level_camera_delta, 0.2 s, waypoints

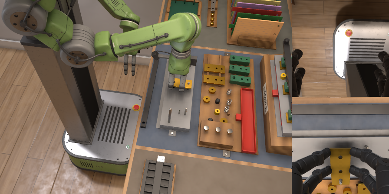R 103 809 612, 0 100 0, 15 0 99, 29, tips 18 -22 145, 18 23 146, -18 23 145, -18 -23 145. L -75 1090 955, 0 100 0, -16 0 -99, 126, tips 18 74 147, 18 -74 147, -18 -74 147, -18 74 147. Base. Camera 1692, -1 83 56, 100 1 0

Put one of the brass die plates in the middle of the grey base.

R500505500500500500485t500526488i500461479m500462480r500538480 L500500500500500500500 B500500500
